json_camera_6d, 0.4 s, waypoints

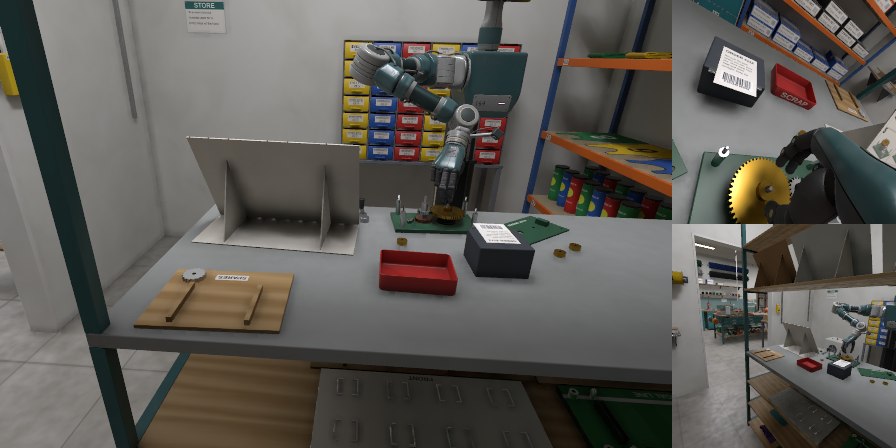R 324 -83 1133, -2 92 39, -50 32 -80, 40, tips 15 20 124, 24 74 125, 6 74 125, -10 41 66, -21 39 59. Base. Camera 455, 2 -92 -39
{"arm": {"position": [0.324, -0.083, 1.133], "rotation": [0.863, 0.212, -0.458, -0.504, 0.323, -0.801], "gripper": 0.040, "thumb": [0.015, 0.020, 0.124], "index": [0.024, 0.074, 0.125], "middle": [0.006, 0.074, 0.125], "ring": [-0.010, 0.041, 0.066], "little": [-0.021, 0.039, 0.059]}, "base": [0.000, 0.000, 0.000]}

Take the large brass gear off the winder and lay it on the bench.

{"arm": {"position": [0.323, -0.052, 1.145], "rotation": [0.864, 0.212, -0.458, -0.504, 0.322, -0.802], "gripper": 0.040, "thumb": [0.015, 0.019, 0.124], "index": [0.024, 0.074, 0.125], "middle": [0.006, 0.074, 0.125], "ring": [-0.010, 0.040, 0.065], "little": [-0.022, 0.039, 0.059]}, "base": [0.000, 0.000, 0.000]}
